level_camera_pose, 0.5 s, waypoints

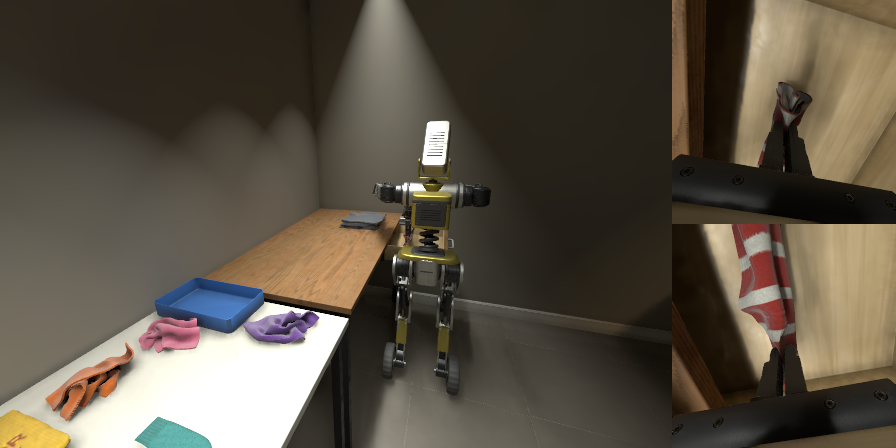R 454 625 1740, 1 100 0, 95 -1 -33, 5. L 519 624 1927, 0 100 0, 94 0 -33, 4. Base. Camera 1430, -1 29 96, 100 3 0
R614656685501600500595499467005 L630656732500600500594500467004 B500500500

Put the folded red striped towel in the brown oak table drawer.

R613667685500600500595500467000 L629668732500600500594500467004
